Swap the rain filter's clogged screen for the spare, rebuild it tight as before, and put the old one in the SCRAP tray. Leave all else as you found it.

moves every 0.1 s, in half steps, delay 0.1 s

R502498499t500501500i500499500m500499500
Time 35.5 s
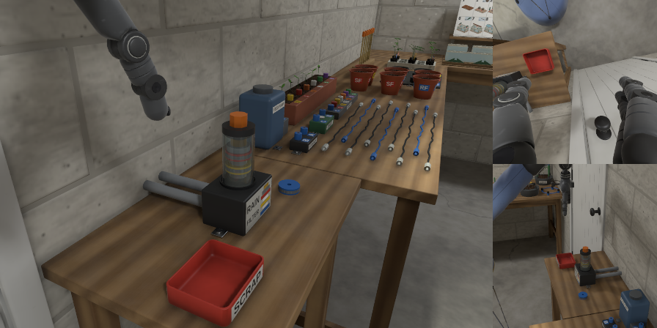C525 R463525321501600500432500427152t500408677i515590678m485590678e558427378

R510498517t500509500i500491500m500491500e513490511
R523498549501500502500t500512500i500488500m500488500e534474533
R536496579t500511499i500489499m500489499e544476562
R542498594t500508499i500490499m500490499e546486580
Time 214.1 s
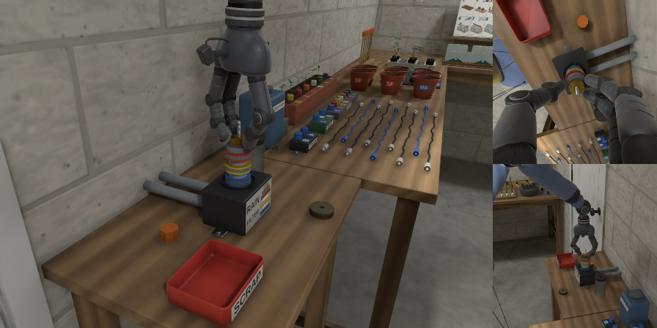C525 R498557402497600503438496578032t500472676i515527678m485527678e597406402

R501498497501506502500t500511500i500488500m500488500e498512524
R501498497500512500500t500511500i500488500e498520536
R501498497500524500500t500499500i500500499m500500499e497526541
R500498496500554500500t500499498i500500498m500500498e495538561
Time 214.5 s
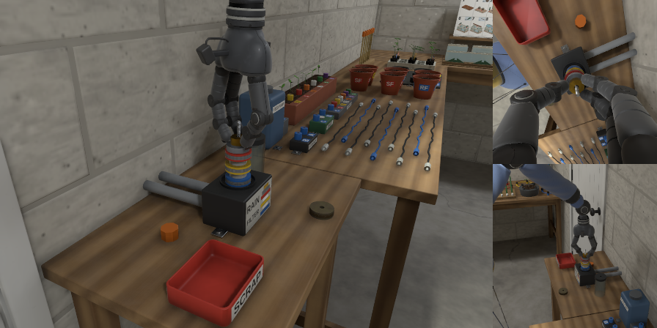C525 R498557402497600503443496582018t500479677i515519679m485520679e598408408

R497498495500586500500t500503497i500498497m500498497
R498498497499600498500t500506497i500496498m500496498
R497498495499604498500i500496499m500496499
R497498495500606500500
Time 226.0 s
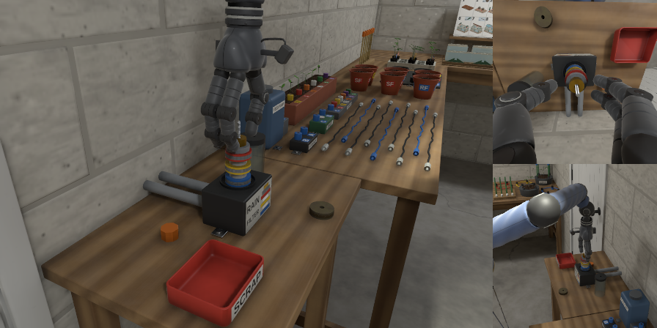C525 R498557403498600496449496414067t500455677i515544678m485544678e597448452

R500492496t500499500e500492493
R500472496502502499500e506466478
R502452496502504499500e511448468
R501438495502504499500e513452471
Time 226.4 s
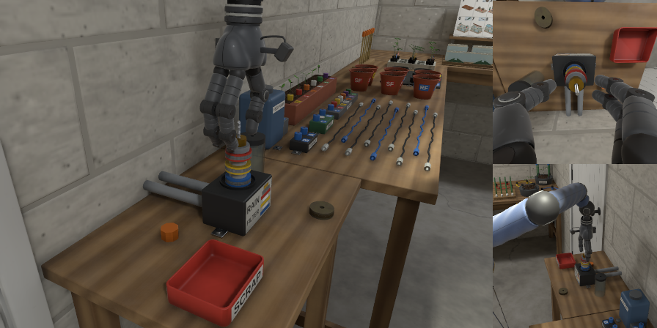C525 R498553403498600497448496415068t500454677i515545678m485544678e599441448

R503440505502504499500e516460476
R507452535502504499500e528454476
R512468563502506499500e535464488
R518488580502506499500e535490512
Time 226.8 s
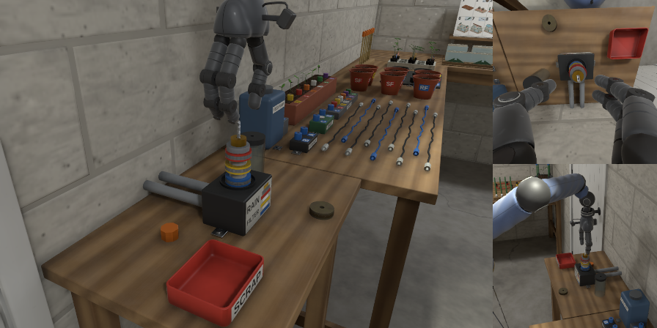C525 R499542409499600498445498416068t500454677i515545678m485544678e605431443

R518508589502506499500e528512527
R519524594502506499500e524522532
R518538585502506499500e517526532
R515554568504508500500e508534533
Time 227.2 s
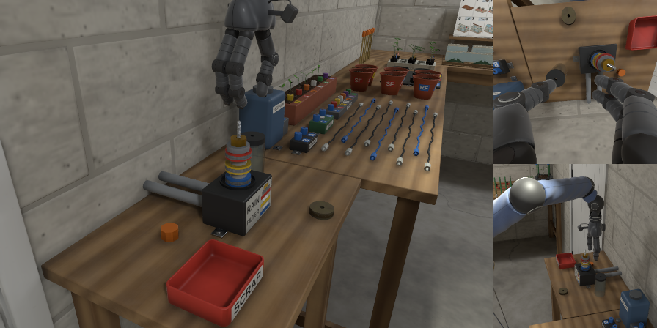C525 R503546428499600498441498419068t500454677i515545678m485544678e611435449

R510566552504508500500e497540530
R506570529e490554534
R503558512502504499500e488550531
R503532501e491530517
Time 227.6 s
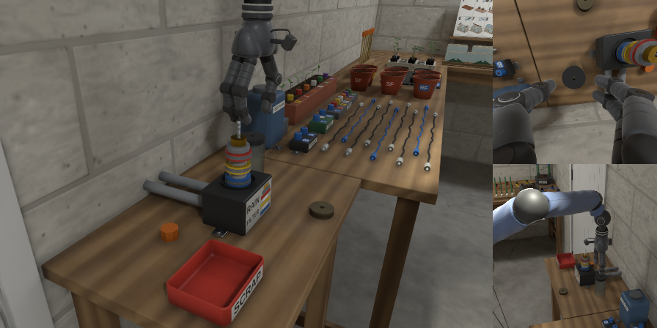C525 R505562439500600500437500422068t500454677i515545678m485544678e610444456

R501506497
hold
hold
hold
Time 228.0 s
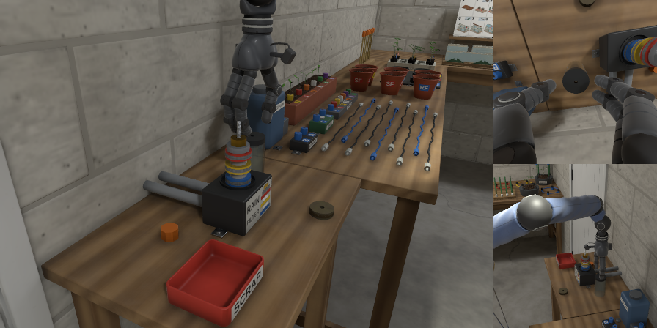C525 R505563439500600500437500422068t500454677i515545678m485544678e610445456

R499532498
R496562498
R497568499
R499550498e487530513
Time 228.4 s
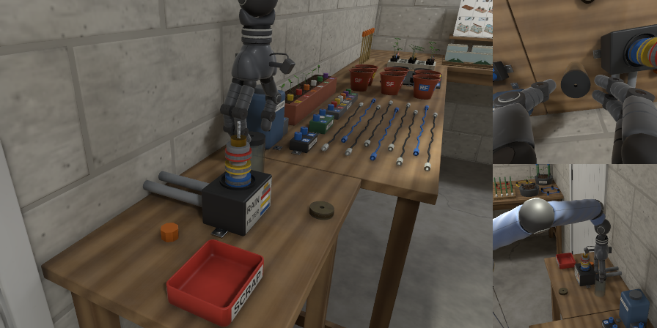C525 R505572439500600500437500422068t500454677i515545678m485544678e607451459

R501526497
hold
hold
hold
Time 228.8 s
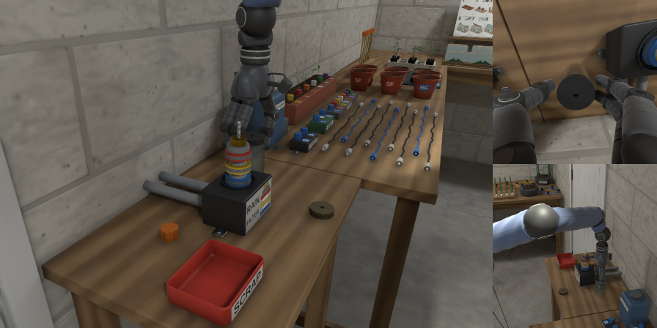C525 R505577439500600500437500422068t500454677i515545678m485544678e606453460

R501498497t500504500i500496500m500496500
Rt500505500i500495500m500495500
Rt500505500i500495500
Rt500505500i500495500m500495500
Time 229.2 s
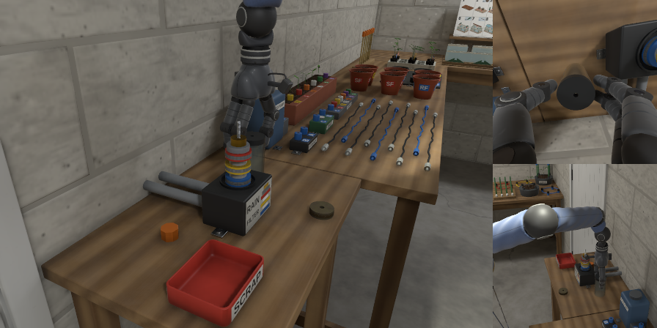C525 R505577439500600500437500422060t500458677i515541678m485541678e606453460

Rt500505500i500495500m500495500
Rt500505500i500495500m500495500
Rt500505500i500495500m500495500
Rt500501500i500499500m500499500
Rt500505498i500497499m500497499
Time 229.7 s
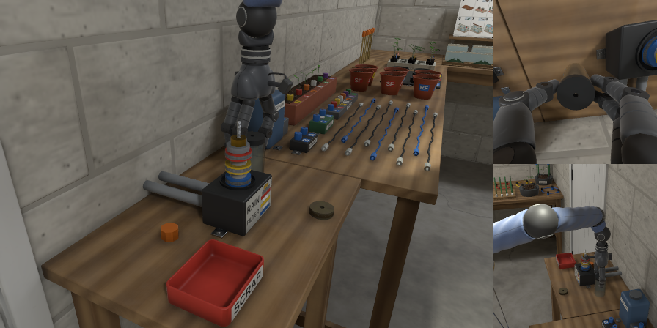C525 R505577439500600500437500422052t500462677i515537678m485537678e606453460

Rt500510497i500493498m500493498
R501496497t500513497i500491498m500491498
R501488497i500491498m500491498
R500476496i500491498m500491498
R500452496m500490498
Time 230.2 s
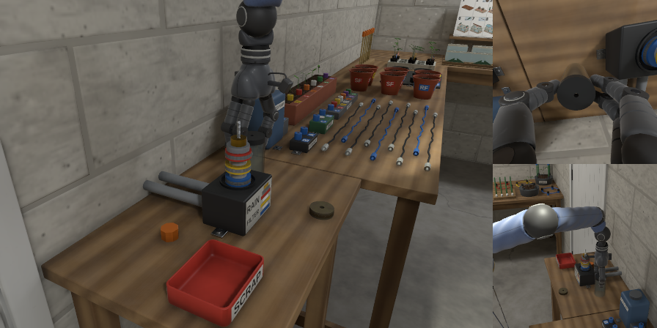C525 R505576439500600500437500422050t500464676i515536678m485536678e607452459

R499428494e511466484
R499406491e513454476
R498394485e513450471
R496392477e508450467
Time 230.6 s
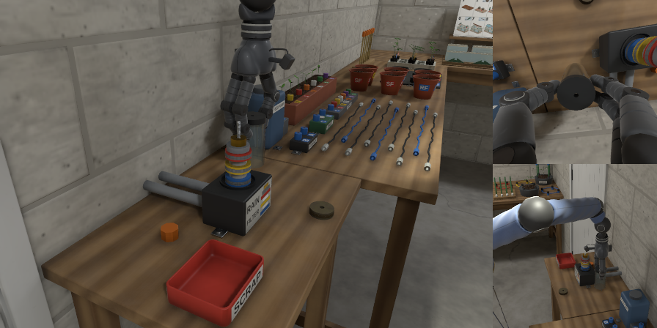C525 R504557437500600500437500422050t500464676i515536678m485536678e611442455

R495394468e503450463
R493402453e500436449
R490408441e496428435
R487420424e487444440
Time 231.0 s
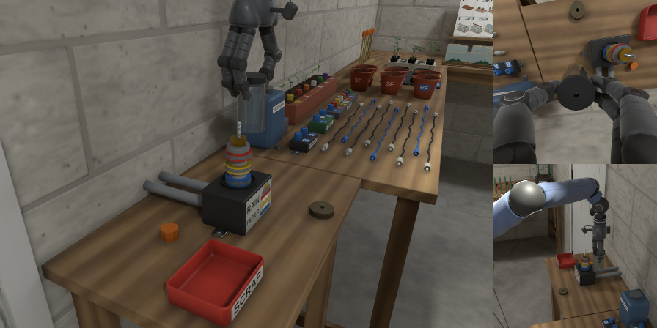C525 R503538430500600500437500422050t500464676i515536678m485536678e612427443

R484438411e479466454
R481452406e474476460
R481462406e471482464
R487486424e473496479
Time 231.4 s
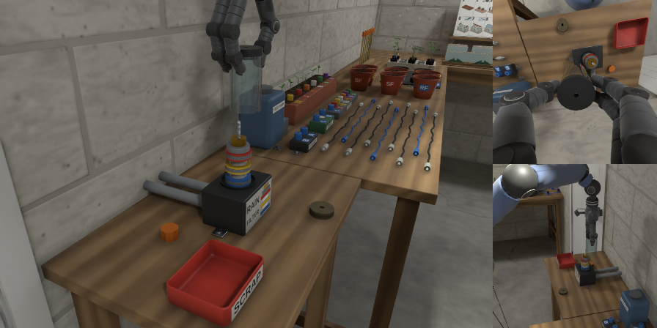C525 R499525412500600501437500422050t500464676i515536678m485536678e607420433

R490510448e475508494
R495514475
R499506491
hold
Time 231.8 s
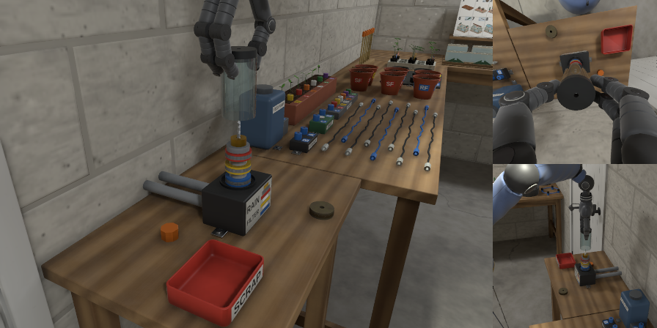C525 R498526403500600501437501422050t500464676i515536678m485536678e604421432

hold
hold
hold
R501524497
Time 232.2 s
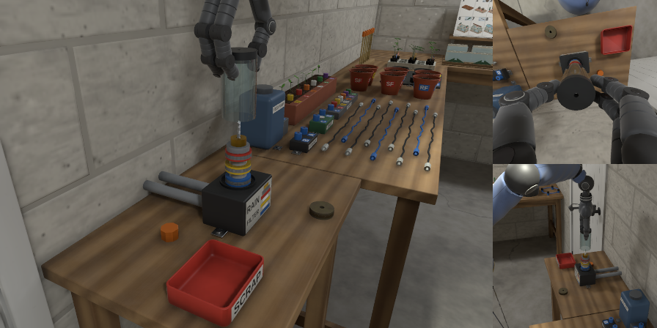C525 R498526403500600500437500422050t500464676i515536678m485536678e604421432

R503550498
R502564499
R499566498e484534524
R501566497e482534520
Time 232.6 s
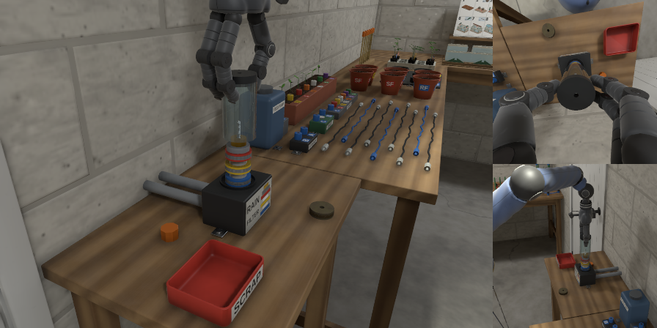C525 R498539403500600500437500422050t500464676i515536678m485536678e601428437

R500564496e481536523
R501558497e483534522
R501550497e485530518
R501536497
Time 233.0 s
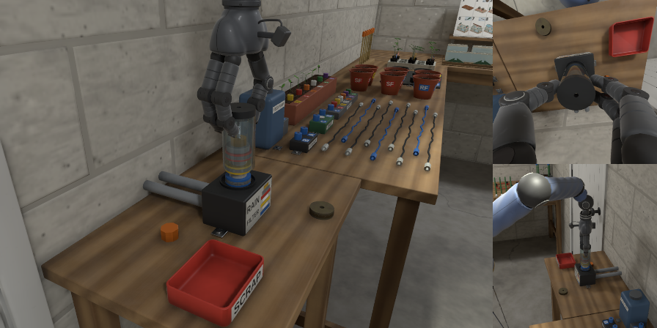C525 R498553403500600500437500422050t500464676i515536678m485536678e597434441

R501522497
R501516497
R501514497
R501508497
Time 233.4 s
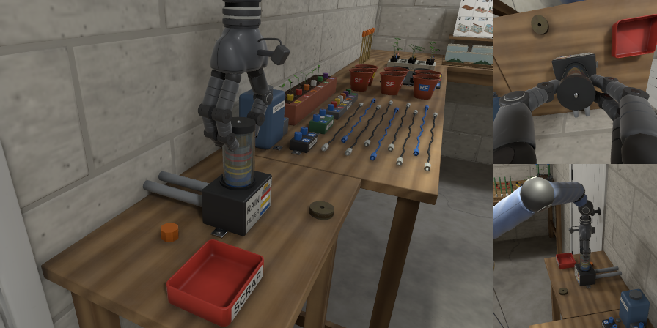C525 R498558403500600500437500422050t500464676i515536678m485536678e596437442

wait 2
R501498497t500509498i500493499m500493499
Rt500503500i500498500m500498500
Rt500499500i500501500m500501500
Rt500498500i500502500m500502500
Rt500497500i500503500m500503500
Rt500496500i500504500m500504500
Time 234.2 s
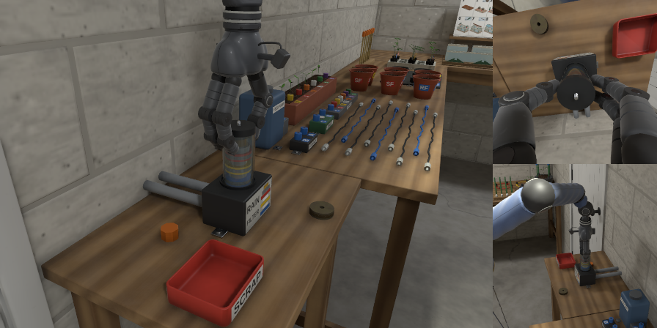C525 R498558403500600500437500422055t500461677i515538678m485538678e596437443

Rt500495500i500505500m500505500
Rm500503500
Ri500502500
hold
R498494497500496500500
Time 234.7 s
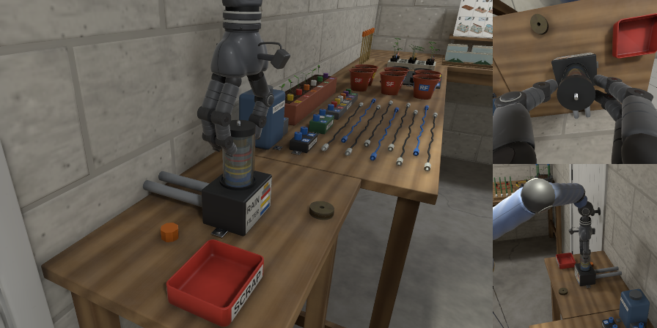C525 R498558403500600500437500422063t500457677i515542678m485542678e596437443

R498474497500484500500
R501452497500470500500
R502436496500458500500e520458474
R496434493502452499500e514454466
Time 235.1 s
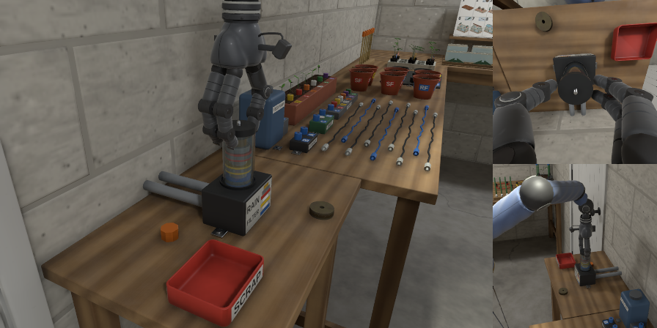C525 R498552403500600500450500413063t500456677i515542678m485542678e599431439

R471452478502444499500e484466454
R440480461502436499500e450482444
R421510449502430499500e427496436
R417532447500428500500e420508436
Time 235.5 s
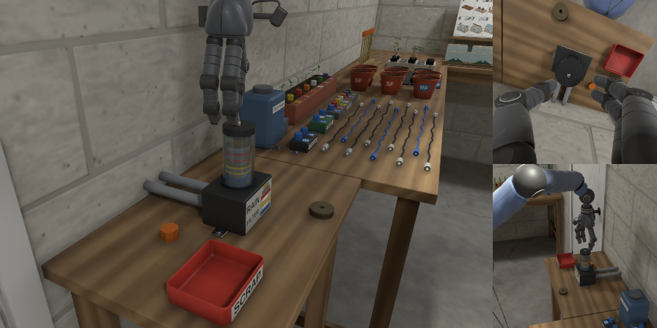C525 R490544397500600500493500400063t500456677i515542678m485542678e590426427

R422550451501426502500
R431562455501426502500
R445578463501426502500
R459592474501426502500e439536469
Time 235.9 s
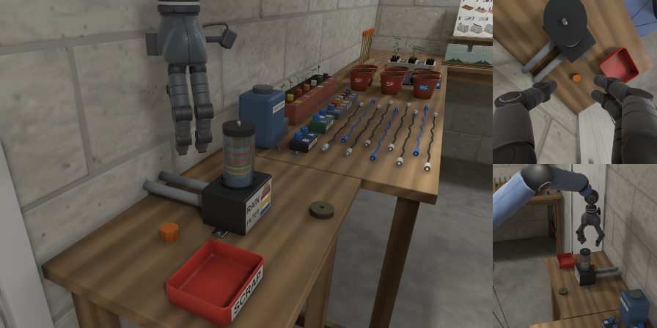C525 R473556388501600500547500412063t500456677i515542678m485542678e574431415

R473600481501426502500e447536478
R483602487499428503500e453538484
R492594491499436503500e462538490
R498576497501448502500e471542506
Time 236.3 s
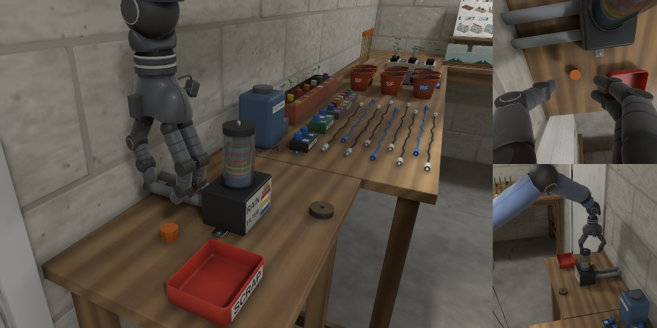C525 R468578384501600500586499449063t500456677i515542678m485542678e563438409

R501542497501470502500e482532513
R500514500499490503500
hold
hold
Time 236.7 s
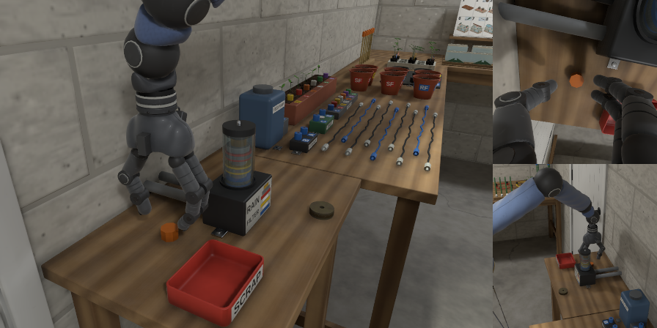C525 R467586384500600500594500466063t500456677i515542678m485542678e562441411

R500516496t500504500i500496500m500496500
R499536494t500507500i500494500m500494500e480538514
R500540496t500504500i500497500m500497500e479552527
R499528498t500503500i500497500m500498500e486540523
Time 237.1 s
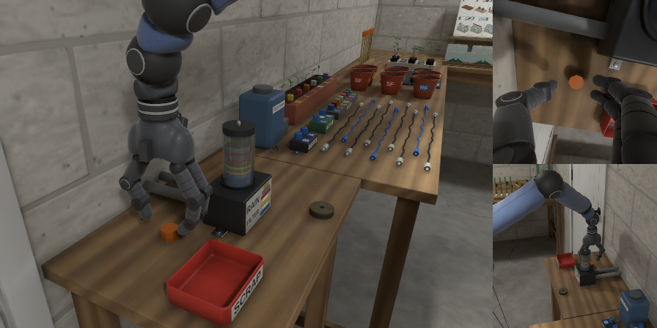C525 R467591384500600500594500466055t500461677i515539678m485538678e559447414

R502514499t500505500i500495500m500495500e489522509
R502502496502500499500e493510500
Rt500505500i500495500m500495500
Ri500498500m500499500
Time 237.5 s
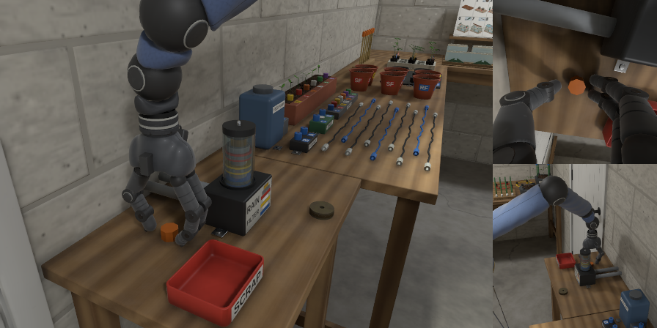C525 R467594384500600500594500466046t500466677i515534678m485534678e558449415

Rt500503500i500497500m500497500
Rt500505500i500495500m500495500
R501498497500498500500t500505500
Rt500505500i500495500m500495500
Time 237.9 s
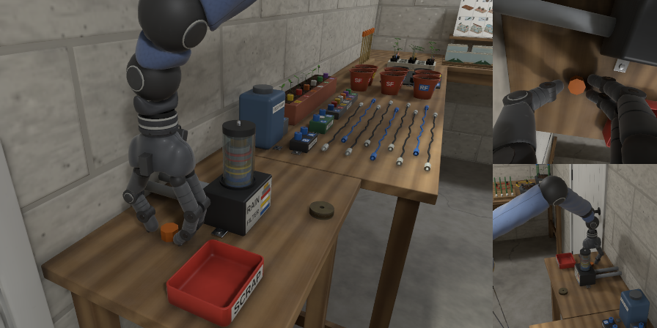C525 R467594384500600500594500466038t500470677i515530678m485530678e558449415

R502498499500498500500t500505500i500495500m500495500
R502498499500498500500t500505500i500495500m500495500
R499498498500498500500t500505500i500495500m500495500
R499498498500498500500t500505500i500495500m500495500
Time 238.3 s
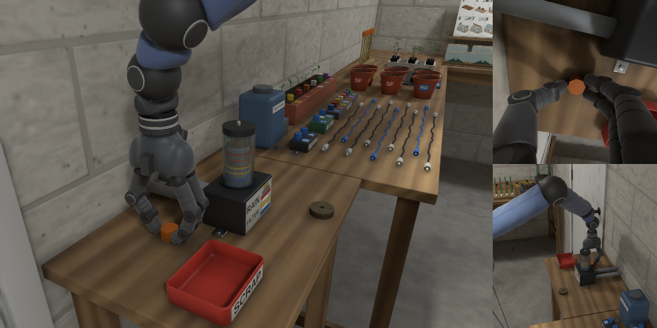C525 R467594384500600500595500468026t500476677i515525678m485525678e558449415

R501498497500498500500t500500499i500500499m500495500
R501498497500498500500t500502500i500499500m500499500
R501496497500498500500t500506498i500496499m500498499
R501490497t500510497i500493498m500496498
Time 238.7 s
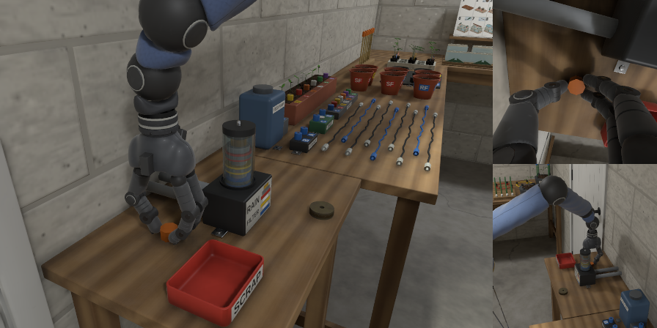C525 R467594384500600500595500469024t500476677i515524678m485522678e558449415

R501480497500494500500t500508497
R502454499502466499500m500495498
R503426498502436499500
R504404500501416502500i500493498m500494498e533420450
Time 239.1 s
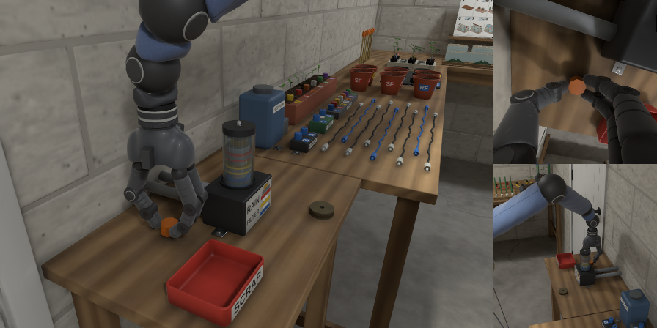C525 R467587384500600500599500486022t500478676i515523678m485522678e562441411

R508396502500406500500t500508497i500492498
R515394505502402499500t500510497m500493498
R519396508502402499500i500491498
R527400514499402498500
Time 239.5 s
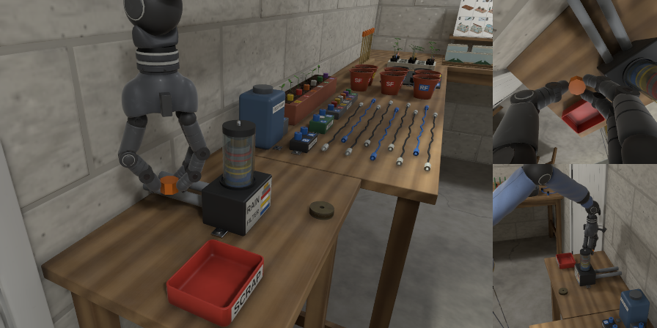C525 R470565385500600501584500554022t500479676i515523678m485522678e573422399

R537406520499402498500i500491497e559426451
R554418528502400499500
R567432534502402499500
R578450542501402497500
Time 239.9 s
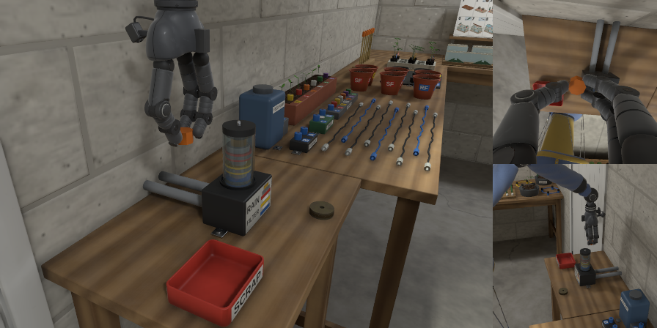C525 R479547390499600501525499597022t500479677i515523678m485522678e588405389

R582466547501402497500
R573488540501412497500e553478519
R559506532499426498500e540502562
R532516518499454498500e517514560
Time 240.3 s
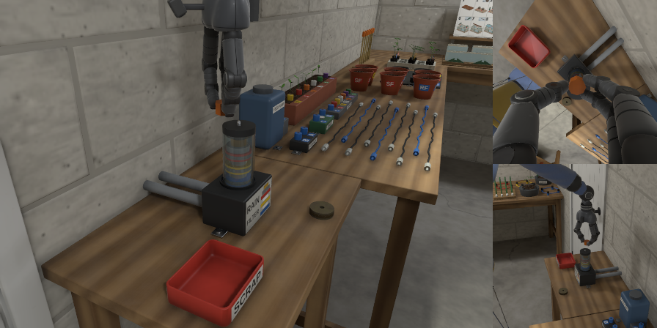C525 R496541400499600500458499591022t500479677i515523678m485522678e601399392

R509512504502480499500e497514534
R499506494e490510515
hold
hold
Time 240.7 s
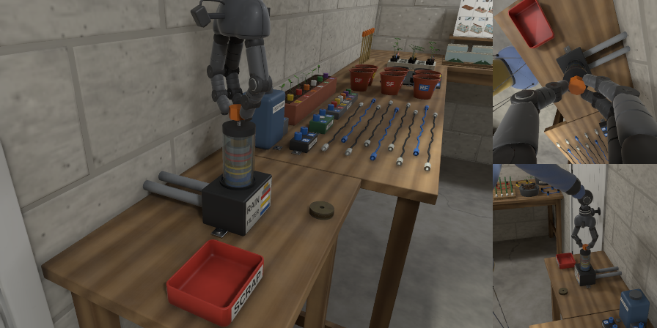C525 R498544402500600500445500583022t500479677i515523678m485522678e602400396

hold
hold
R502500499e496508512
R502502499499500498500e497512523
